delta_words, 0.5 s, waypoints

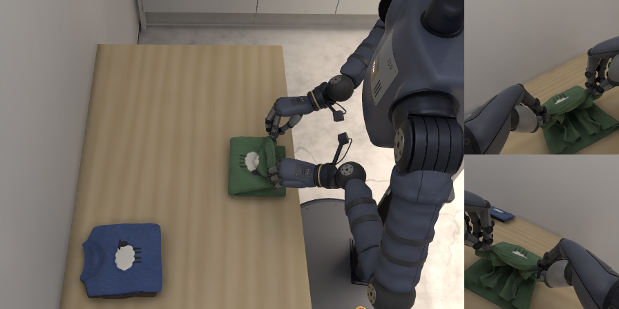R 174 1233 867, -37 89 -28, -92 -38 2, 0, tips 13 41 125, 21 51 126, 3 53 127, -12 47 122, -28 49 110. L 175 1232 736, -36 88 31, 92 39 -6, 0, tips 13 -42 125, 22 -47 125, 4 -54 127, -13 -47 122, -28 -49 110. Base. Camera 1327, 4 84 54, 100 -4 0

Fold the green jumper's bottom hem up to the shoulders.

R right 14 down 20 near 2 tipnear 1 cw 1 tipleft 2t503517494i499489496m501492496r500500500l500501500 L right 16 down 20 tipaway 1 ccw 1 tipleft 2t503485495i498508497m500507496r500500500 B500500500
